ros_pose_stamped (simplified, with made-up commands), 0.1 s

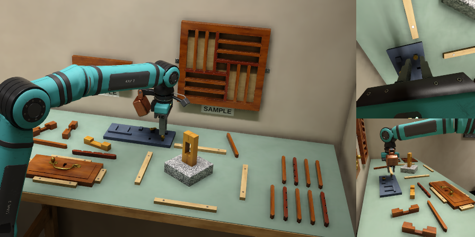R 508 -580 921, 0 0 -100, -94 33 0, 23. Camera -1019 -355 1777, 87 -16 -46, -16 -99 5
pose: {position: {x: 0.5077, y: -0.5798, z: 0.9205}, orientation: {x: 0.577, y: -0.817, z: 0.002, w: 0.002}}
gripper: {position: 0.0232}

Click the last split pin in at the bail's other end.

pose: {position: {x: 0.5078, y: -0.5801, z: 0.9066}, orientation: {x: 0.577, y: -0.817, z: 0.001, w: 0.002}}
